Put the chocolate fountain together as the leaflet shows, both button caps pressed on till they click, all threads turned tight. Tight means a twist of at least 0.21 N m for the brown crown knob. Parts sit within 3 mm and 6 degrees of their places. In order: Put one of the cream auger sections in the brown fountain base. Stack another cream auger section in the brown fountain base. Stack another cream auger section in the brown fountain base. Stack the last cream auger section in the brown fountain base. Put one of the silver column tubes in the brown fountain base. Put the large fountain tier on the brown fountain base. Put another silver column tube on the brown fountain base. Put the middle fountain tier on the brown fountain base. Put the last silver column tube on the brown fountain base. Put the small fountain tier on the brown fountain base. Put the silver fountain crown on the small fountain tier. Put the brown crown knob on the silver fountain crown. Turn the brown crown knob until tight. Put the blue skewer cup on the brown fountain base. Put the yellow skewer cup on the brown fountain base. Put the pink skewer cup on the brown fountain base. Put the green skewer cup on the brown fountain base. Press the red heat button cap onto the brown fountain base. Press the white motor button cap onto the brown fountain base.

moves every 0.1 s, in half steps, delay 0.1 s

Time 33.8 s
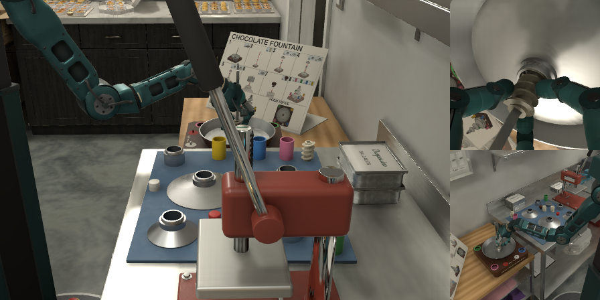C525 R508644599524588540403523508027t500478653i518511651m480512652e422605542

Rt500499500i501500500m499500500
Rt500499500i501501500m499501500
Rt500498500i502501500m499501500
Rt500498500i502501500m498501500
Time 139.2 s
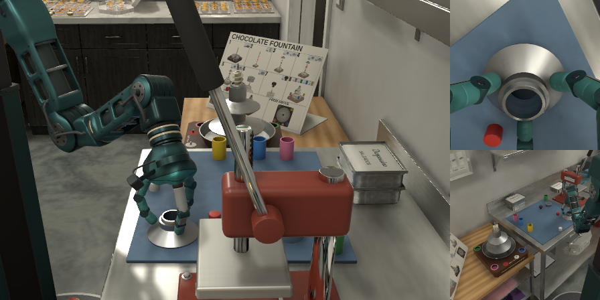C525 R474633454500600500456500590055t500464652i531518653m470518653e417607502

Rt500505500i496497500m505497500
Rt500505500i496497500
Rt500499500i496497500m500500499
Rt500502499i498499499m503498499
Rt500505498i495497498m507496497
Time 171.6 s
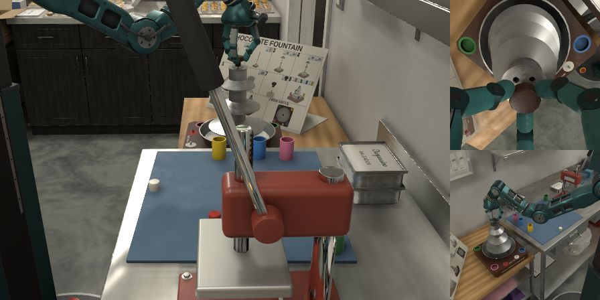C525 R509593600500600500401500486025t500479652i518510652m482511652e446569563

R497496503500612500500m520487488
R497496503498614499500i479487487m519487488
R499496502497610500500i479487487m519487488
R499496502497594500500m519487489
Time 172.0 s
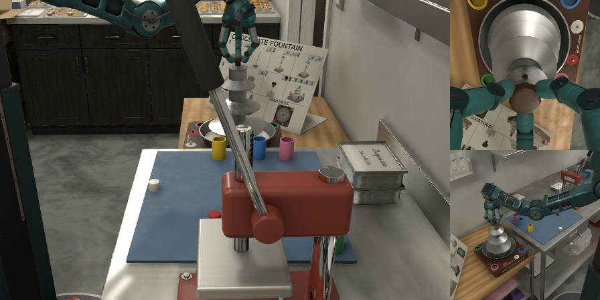C525 R509593600499600500427499568025t500479652i518510652m482511652e448556571

R500496503498578499500m519487489
R500496503500568500500m519487489
R499496502500550500500m519487489
R499496502500524500500m519487489
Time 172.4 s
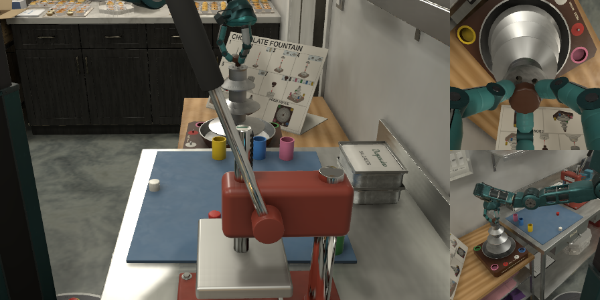C525 R509593600500600500464500593025t500479652i518510652m482511652e451543574

Ri479487488m519487489
Ri479487488m519487489
Rt500515493i480487488m518488489
Rt500508497i490494495m509494496
Rt500499500i500500501m501500500
R499498502500498500500i501500500m499500500
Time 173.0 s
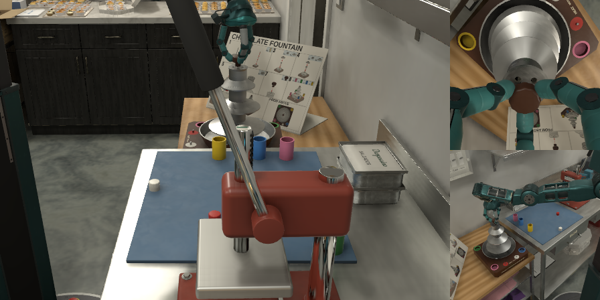C525 R509593600500600500469500595026t500479652i518510652m481511652e452538575

R499498502500496500500t500499500i501501500m499501500
R500500500500480500500t500499499i502501499m498501499
R500500500500456500500t500498499i502501499
R498502499500438500500m498501500
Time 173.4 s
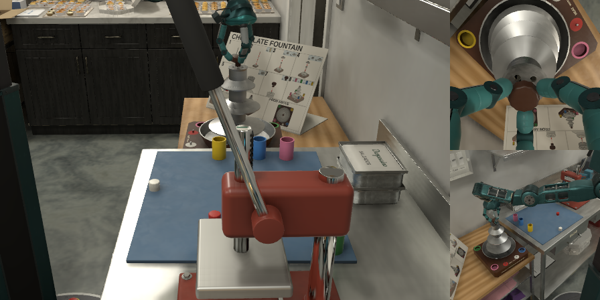C525 R509592600500600500464500593030t500476652i520511653m480512652e452541575

R498502499500426500500
R498502499500410500500i502501500
R498500499500394500500m499501500
R500500497500388500500t500499501
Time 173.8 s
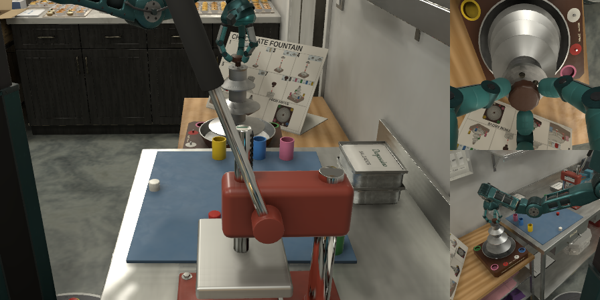C525 R509593600500600500422500562033t500475652i521512652m478512652e447557571

R500500497500388500500
R501500498500388500500
R501500498501404498500
R503500497503446500500
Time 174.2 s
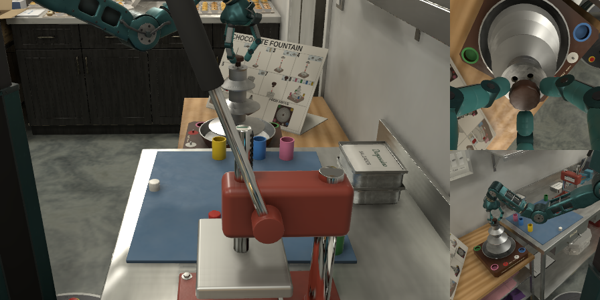C525 R508593600500600499401499486036t500474652i523513652m478513652e445568564

R501500498502482501500
hold
hold
R498500499500502500500t500505500i497498500m503498500
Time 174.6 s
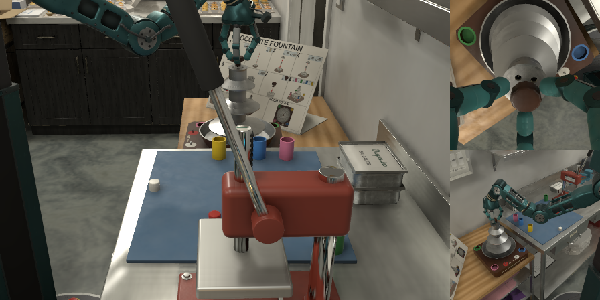C525 R509593600500600500407500462036t500474652i523513652m478513652e446569561

R498500499
R498500499500502500500t500505500
R500500500500510500500i496498500m503498500
R500500500500548500500t500500499m503498501
